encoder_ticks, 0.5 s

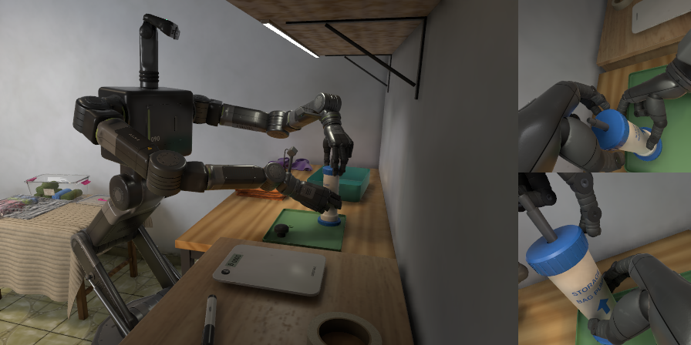R joints 70 1 -82 62 -153 28 -68, 624 200 76, 9 82 -56, 99 -11 0, 41, tips 15 17 124, 23 73 125, 8 73 126, -10 43 56, -22 42 51. L joints 80 38 -56 74 80 -74 -13, 623 211 185, -1 -1 -100, -74 67 0, 63, tips 15 -8 125, 24 -85 126, 6 -85 126, -9 -40 63, -21 -39 56. Torso joints 247. Base. Camera 1055 -819 437, -55 80 -24, 82 57 1
2848,2061,1113,2751,305,2364,1269,41,15,17,124,23,73,125,8,73,126,-10,43,56,-22,42,51,2953,2484,1413,2892,2954,1209,1901,63,15,-8,125,24,-85,126,6,-85,126,-9,-40,63,-21,-39,56,247,0,0,2048

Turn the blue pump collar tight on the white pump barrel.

2847,2061,1113,2748,304,2360,1269,26,17,49,115,21,56,120,7,58,121,-10,43,56,-21,41,52,2935,2404,1396,3031,2487,960,2747,60,15,-10,125,23,-82,126,7,-82,126,-10,-41,66,-21,-39,60,248,0,0,2048
